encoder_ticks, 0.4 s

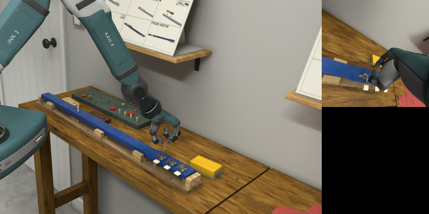R joints -38 29 122 -8 0, 457 331 969, 0 0 -100, 79 61 0, 2, tips 18 34 106, 18 58 108, 7 44 63. Torso joints 709. Base. Camera 682 -700 1547, -21 89 -39, 97 25 5
1615,2383,3434,1955,2051,2,18,34,106,18,58,108,7,44,63,709,0,0,2048

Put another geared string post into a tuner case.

1666,2396,3419,1953,2046,0,18,37,104,19,53,106,7,44,63,709,0,0,2048
